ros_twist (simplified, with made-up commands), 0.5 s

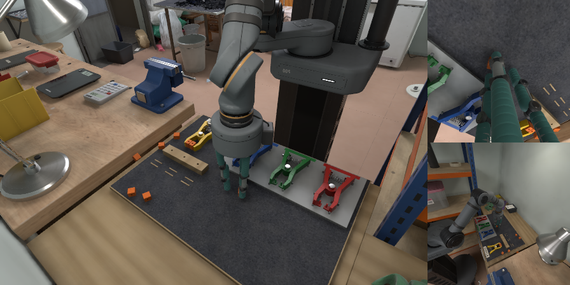R 560 43 44, 0 0 -100, 100 1 0, 33. Base. Camera 902 261 529, -59 -48 -65, -59 81 -7

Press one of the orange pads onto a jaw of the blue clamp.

twist: {linear: {x: -0.001, y: 0.000, z: -0.026}, angular: {x: 0.00, y: 0.00, z: 0.00}}
gripper: {position: 0.033}
cmd_vel: {linear: {x: 0.000, y: 0.000}, angular: {z: 0.000}}
